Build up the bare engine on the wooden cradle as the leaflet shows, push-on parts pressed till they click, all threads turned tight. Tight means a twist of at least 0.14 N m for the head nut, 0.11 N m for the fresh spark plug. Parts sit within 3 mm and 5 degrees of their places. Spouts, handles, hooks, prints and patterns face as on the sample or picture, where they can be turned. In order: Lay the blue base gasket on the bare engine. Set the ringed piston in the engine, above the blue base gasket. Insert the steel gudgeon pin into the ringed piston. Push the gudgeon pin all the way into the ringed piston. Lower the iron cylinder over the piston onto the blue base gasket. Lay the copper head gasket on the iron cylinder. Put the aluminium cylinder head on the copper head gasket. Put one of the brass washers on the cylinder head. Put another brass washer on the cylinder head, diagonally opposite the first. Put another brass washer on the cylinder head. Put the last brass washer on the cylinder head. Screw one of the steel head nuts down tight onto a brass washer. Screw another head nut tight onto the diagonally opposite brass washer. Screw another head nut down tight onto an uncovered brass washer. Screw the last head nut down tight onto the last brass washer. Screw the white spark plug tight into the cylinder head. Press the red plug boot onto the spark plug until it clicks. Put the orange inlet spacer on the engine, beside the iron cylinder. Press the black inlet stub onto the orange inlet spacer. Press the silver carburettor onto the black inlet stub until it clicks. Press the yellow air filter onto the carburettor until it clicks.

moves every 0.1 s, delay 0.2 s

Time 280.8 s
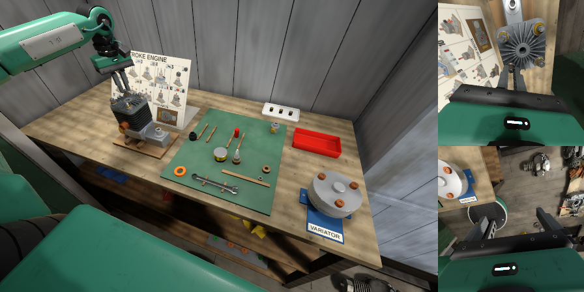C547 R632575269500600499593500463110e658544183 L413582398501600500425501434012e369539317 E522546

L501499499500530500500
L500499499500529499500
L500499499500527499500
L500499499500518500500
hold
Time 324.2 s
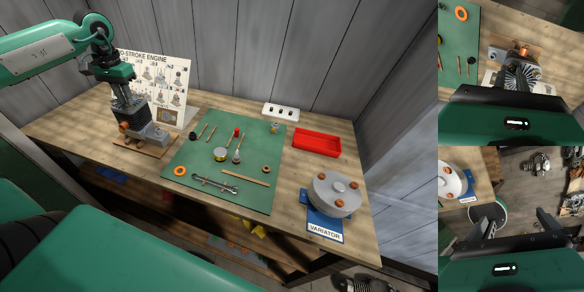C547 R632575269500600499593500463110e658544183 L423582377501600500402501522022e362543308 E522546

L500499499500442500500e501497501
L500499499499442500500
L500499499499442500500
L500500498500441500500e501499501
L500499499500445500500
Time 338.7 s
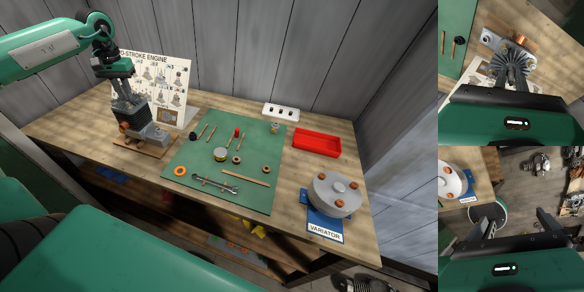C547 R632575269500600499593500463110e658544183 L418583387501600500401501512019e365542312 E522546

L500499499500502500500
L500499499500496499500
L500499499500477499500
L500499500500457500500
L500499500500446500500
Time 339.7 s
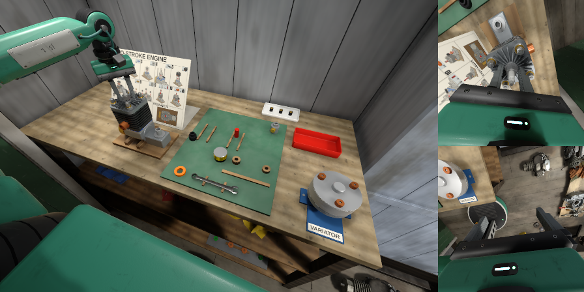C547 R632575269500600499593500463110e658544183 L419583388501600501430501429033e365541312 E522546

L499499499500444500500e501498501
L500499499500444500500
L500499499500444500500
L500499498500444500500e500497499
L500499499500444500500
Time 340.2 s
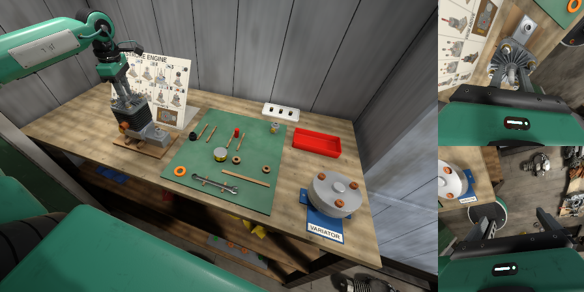C547 R632575269500600499593500463110e658544183 L419583388501600500522500402033e365541312 E522546

L500498499500444500500
L500499499500443500500
L500499499500443500500e500497499
L500499499500444500500
L500499499500444500500
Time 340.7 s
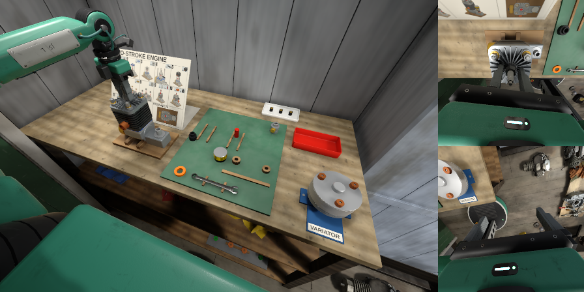C547 R632575269500600499593500463110e658544183 L419583388501600501591499458033e365541312 E522546

L500499499500444500500
L499499499500444499500e501498501
L499499499500444499500
L500499499499444500500
L500500499499444500500e501496500
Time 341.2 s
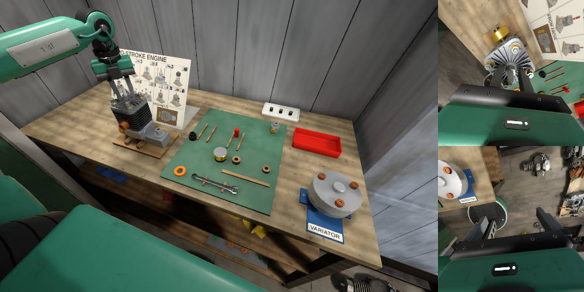C547 R632575269500600499593500463110e658544183 L419583388502600501584498554033e365540312 E522546

L500499499500444500500
L500499499500444500500
L500499498499447500500
L499499499500466500500
L500499499500487500500
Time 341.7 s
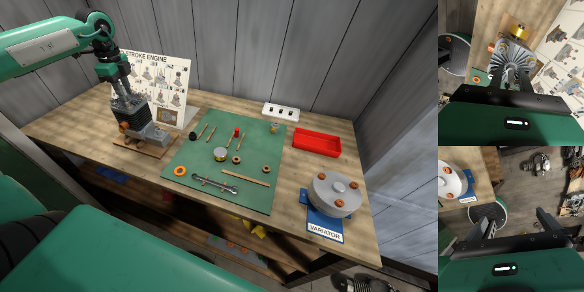C547 R632575269500600499593500463110e658544183 L419583388501600500500499600033e365539312 E522546

L500499499
L500499499500500500467
hold
hold
hold
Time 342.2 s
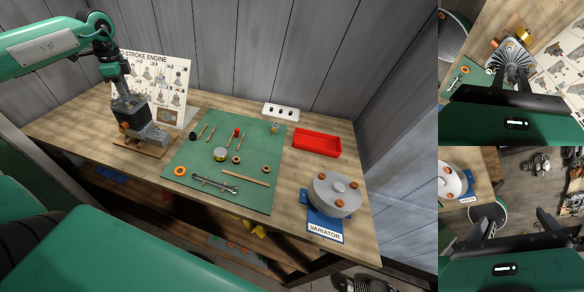C547 R632575269500600499593500463110e658544183 L419583388501600500479500598020e365539312 E522546

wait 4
L500499499
hold
hold
L500499499500522500500e501496500
L500499499500545500500
L500499499501556500500
L500499499501556500500
L500499499501556500500e500499500
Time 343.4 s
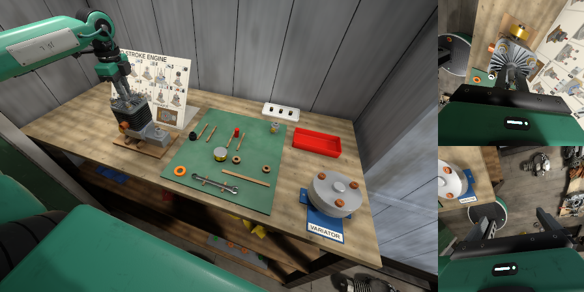C547 R632575269500600499593500463110e658544183 L419583388501600500520500598020e365539312 E522546

L501499499501556500500
L501499500501556500500
L501499500501556500500
L501499500501556499500e500500500
L501499500501557499500
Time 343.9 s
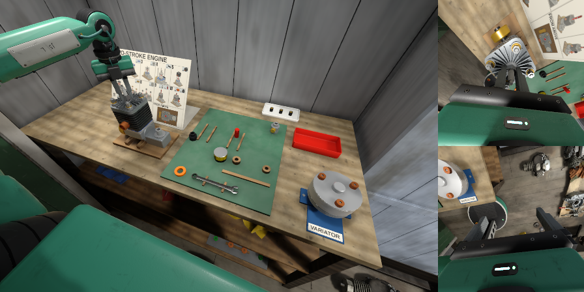C547 R632575269500600499593500463110e658544183 L419583388501600500593499536019e365540312 E522546

L501499500501557499500
L502499500501556499500
L502499500501556499500e500500500
L502499500501556499500
L502499500501557499500
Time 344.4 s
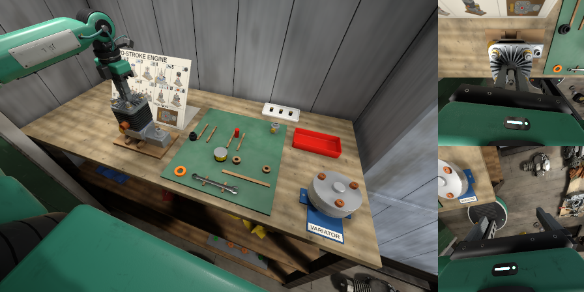C547 R632575269500600499593500463110e658544184 L419583388501600500574499433019e365540313 E522546

L503499499501557499500e500500500
L503500499501556499500
L503500499500556499500
L503500499500556499500
L503500499500557499500e500501500
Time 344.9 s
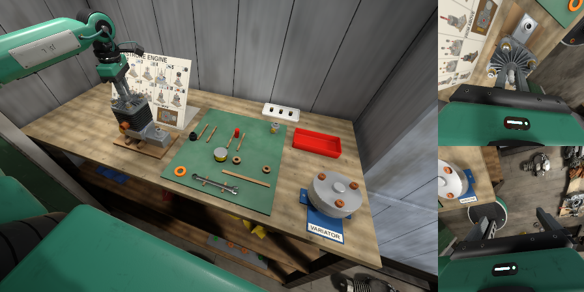C547 R632576269500600499593500463110e658544183 L418584388500600500483500401019e365541313 E522546

L503500498500557499500
L503500498500556499500
L503500498500556499500e500500500
L502500498500557499500
L502500498500557499500
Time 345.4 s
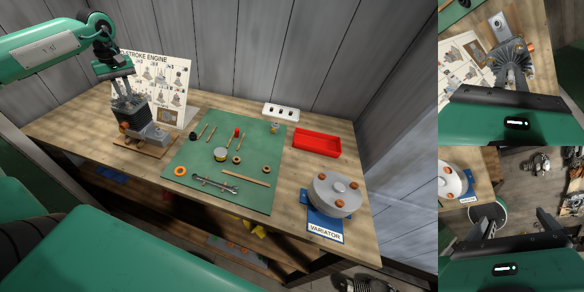C547 R632575269500600499593500463110e658544183 L419584388501600501408501462019e365542312 E522546

L502500498500553499514e501499501
L502500498500534499500
hold
L500499498500502500500
L499499499500496500500
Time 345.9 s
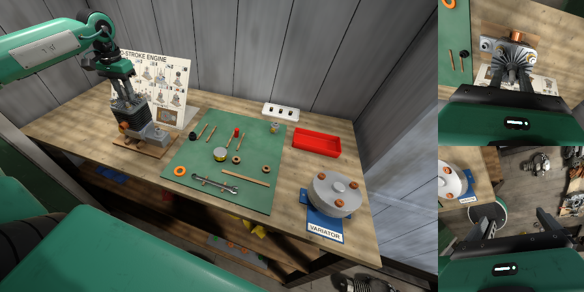C547 R632575269500600499593500463110e658544183 L419584388501600500405501531033e365541312 E522546

L500499499500477500500
L500499499500457500500
L500499498500446500500
L499499498500444500500e501498501
L499499499500444499500
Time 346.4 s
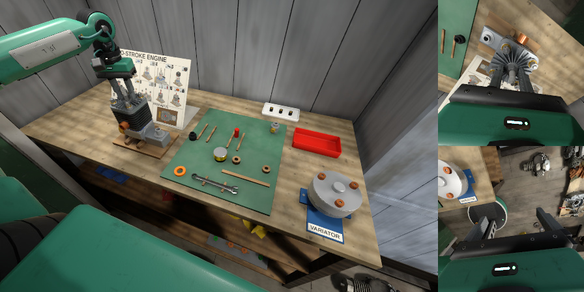C547 R632575269500600499593500463110e658544183 L419584388501600501402501482033e365542312 E522546

L500499499500444499500
L500499499499444500500e502497502
L500499499499444500500
L500499499500444500500
L500499499500444500500e500497499
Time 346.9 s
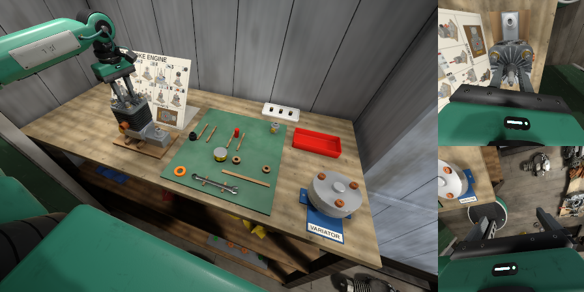C547 R632575269500600499593500463110e658544183 L419584388501600500463501407033e365541312 E522546

L500499499500444500500
L500498499500444500500
L500499499500444500500
L499499499500443500500e501496500
L499500499500443500500
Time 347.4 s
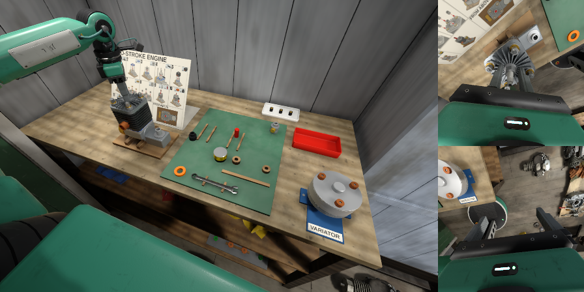C547 R632575269500600499593500463110e658544183 L419583388501600500550500413033e365541312 E522546

L500499499500444500500
L500499499500444500500
L500499499500444500500
L500499499500444500500e501498501
L500499499500444500500
